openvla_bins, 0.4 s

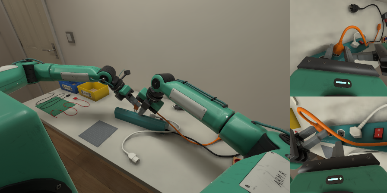R -21 78 666, -43 63 65, 77 63 -10, 0. L -46 40 727, 63 67 40, 50 4 -86, 35. Camera 468, -3 -87 -50

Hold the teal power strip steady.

128 128 128 128 128 128 0 127 133 127 128 128 128 58
